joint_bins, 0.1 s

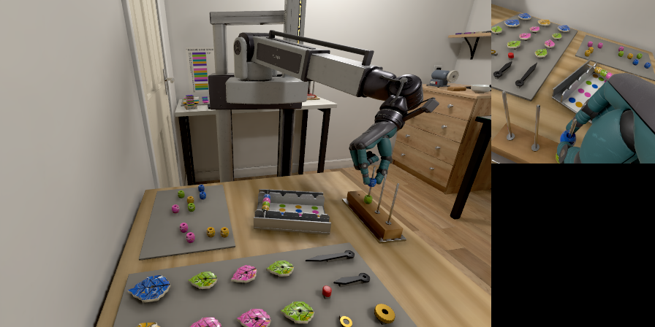R joints -33 80 180 -44 -80 132, 707 263 95, 42 6 -90, 14 -99 0, 0, tips 15 36 121, 16 63 122, 7 33 70, -8 29 64, -17 31 56. Torso joints 683. Camera 1247 -14 372, -92 -3 -40, -2 100 -2

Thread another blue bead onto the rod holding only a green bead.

128 126 129 128 130 129 0 128 128 128 128 128 128 128 128 128 128 128 128 128 128 128 128
